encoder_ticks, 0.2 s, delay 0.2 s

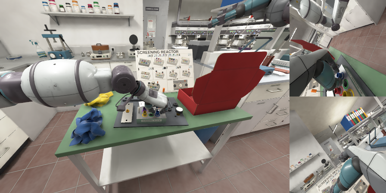R joints 80 60 8 134 -132 81 -77, 650 -363 452, 78 57 -26, 62 -75 24, 119, tips 21 -14 152, 30 130 154, 6 130 155. L joints 132 32 -92 117 92 -40 -31, 626 -153 72, 37 -21 -90, 32 94 -9, 9, tips 21 -37 153, 23 -79 155, 9 -55 90. Torso joints 283. Camera 265 -17 403, 83 -16 -54, -19 -98 0
2959,2730,2140,3572,545,2968,1177,119,21,-14,152,30,130,154,6,130,155,3546,2411,997,3375,3090,1589,1701,9,21,-37,153,23,-79,155,9,-55,90,283

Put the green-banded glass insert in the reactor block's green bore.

2957,2729,2140,3572,544,2967,1177,119,21,-14,152,30,130,154,6,130,155,3571,2404,1024,3350,3157,1557,1659,12,21,-35,153,23,-81,155,9,-55,92,284
